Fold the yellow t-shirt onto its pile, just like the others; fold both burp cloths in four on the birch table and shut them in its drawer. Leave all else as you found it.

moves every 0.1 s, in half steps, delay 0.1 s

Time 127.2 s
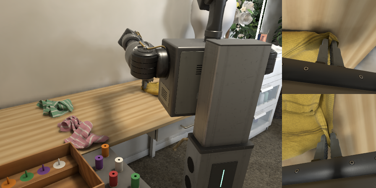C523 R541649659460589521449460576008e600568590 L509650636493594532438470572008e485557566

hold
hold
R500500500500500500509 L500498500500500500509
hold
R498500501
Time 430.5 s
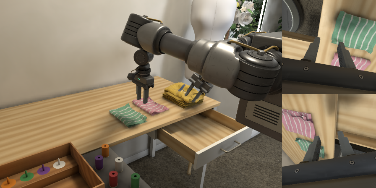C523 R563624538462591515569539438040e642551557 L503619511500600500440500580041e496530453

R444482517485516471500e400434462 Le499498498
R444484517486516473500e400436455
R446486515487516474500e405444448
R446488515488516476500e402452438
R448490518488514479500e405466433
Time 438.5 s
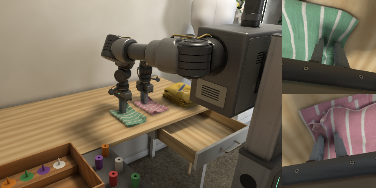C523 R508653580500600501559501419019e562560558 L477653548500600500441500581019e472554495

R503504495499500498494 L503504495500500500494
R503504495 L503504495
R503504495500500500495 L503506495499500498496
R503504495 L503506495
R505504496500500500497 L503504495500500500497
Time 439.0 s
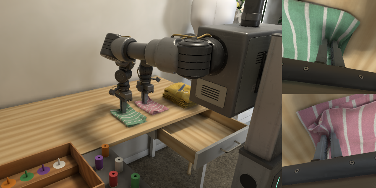C523 R508653579500600501559500419009e563559560 L478653547500600500441500581009e472553495

R505504496 L503504495
R505504493 L502504493
L502504493
R503504495 L502504493
hold
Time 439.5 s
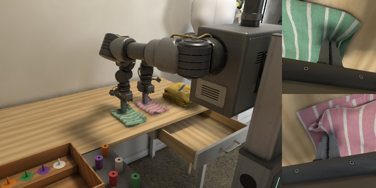C523 R509653578500600501559501419004e563559561 L479653546500600501442499581003e471553494

hold
hold
R503500497 L500500497
R502494496 L502494496
R502486496 L502488496499500498495
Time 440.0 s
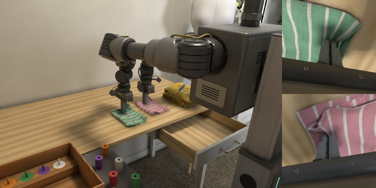C523 R509653578500600500559500419003e564558562 L479653546500600500441500581003e470552494

R502480499 L502480499
R503474497 L502474499500500500500
R503474497 L503472497
R503472497 L503472497
R502472499 L502474496
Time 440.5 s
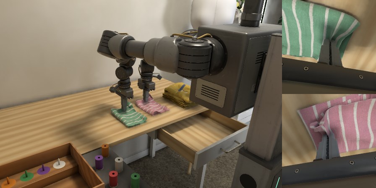C523 R510647577500600500559500419003e565554565 L479648545500600500442500581002e469549493

R502474496 L500474497
R502478496 L502476496
R502482496 L503482497
R500484500 L502486499
L502492499
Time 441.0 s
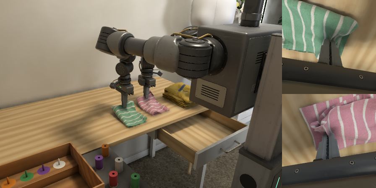C523 R510642576500600500559500419003e566550567 L480643545500600500442500581002e468545492

R500496500 L500496500
hold
R502500499
hold
hold
R500506503 L500504503
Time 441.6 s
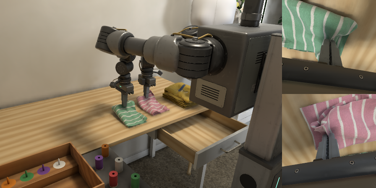C523 R510642576500600500559500419003e567550567 L480642545500600500441500581002e468545491

R497510505 L498510504
R495518507 L495518507
R495522507 L495522507
R495528507 L495526507
R497530505 L497530505
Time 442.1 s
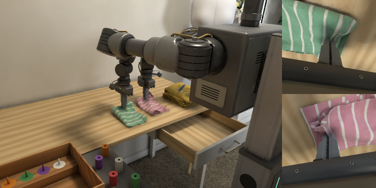C523 R509646578500600500559500419003e565554564 L479646546500600500442500581002e469548493

R497530503 L498530504
R498528501 L498530501
R500524500 L500526500
R500520500500500500505 L500520500500500500510
R500512503 L500510503500500500506
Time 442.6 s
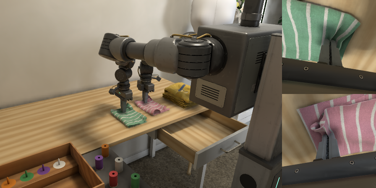C523 R509652578500600500559500419003e563559561 L478653547500600500441500581005e471553494

R498508504500500500509 L498506504500500500507
R497502505 L497502505
R495500504500500500506 L495500507500500500508
R495500507 L495500507
R496500508500500500506 L495500507500500500506
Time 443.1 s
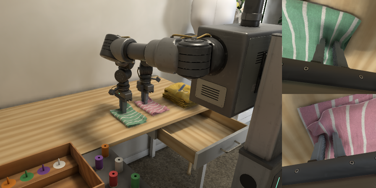C523 R508653579500600500559500419018e562560558 L478653548500600500442500581018e472553495

R495500507e497498493 L497500505
R497500505500500500506e495498494 L497500505500500500506
R495500507e494500489 L497500505
R497500505500500500506e494506489 L495500507500500500506
R495500507e495510484 L495502507
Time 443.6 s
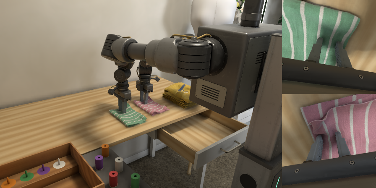C523 R507653581500600500559500419036e560560556 L477653549500600500442500581036e473554496

R497500505500500500504 L497500505500500500504
R498494504498500504500 L498492504
R498486504497500505504 L497484503500500500504
R498480504495500507500 L498480504
R497482503495500507503 L500482503500500500503
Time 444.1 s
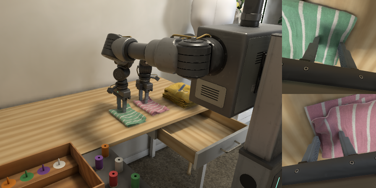C523 R506651582498600498559500419044e561559558 L476651550500600500442500581044e473552496

R498486501495500507500 L498486504
R498490504495500507504 L497488505500500500504
R497492505495500507500 L497492505
R497494505495500507500 L497494505
R497496503 L497498503
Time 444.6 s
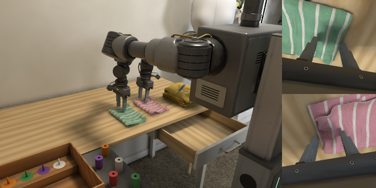C523 R506648583492600494559500419051e565557564 L475649551500600500442500581050e473551497

hold
R500500500
L500500500
hold
R500502500
L498502501
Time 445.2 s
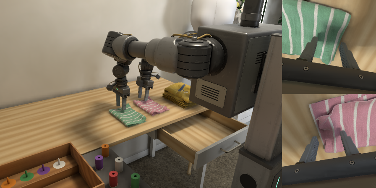C523 R505648583492599494559500419051e565557564 L475649552500600500442500581050e474551497

R498506501 L497506503
R498510501497500500500 L497510505499500498500
R497514500 L497514505496500498500
R497516500494500499500 L498518504
R498518501 L500520503497500500500
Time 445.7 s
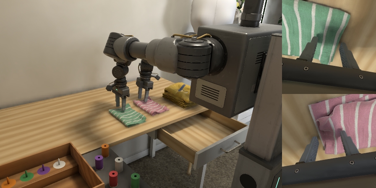C523 R505650583492599492559498419051e563560561 L474651552501600498442502581050e476553499

R500518500 L498520501499500498500
R499512498 L498514501499500498500
L500508500
hold
R500504500
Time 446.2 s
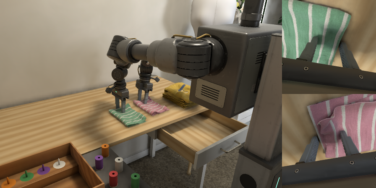C523 R505653583492599491559497419051e562563558 L474654553502600497442504581050e478556500

hold
hold
R500504497498500501495 L502504499500500500495
R500504497500500500491 L500504497500500500491
R502504496 L502504496
R502504499500500500495 L502504496500500500488
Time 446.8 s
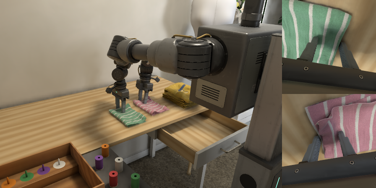C523 R505653583492599490559497419042e562563558 L474654552502600497442504581042e478556500

R502504499 L502504496
R502504499500500500495 L502504499500500500495
R502504496 L502504496
R503504497500500500496 L502504496500500500495
R502504496 L502504496
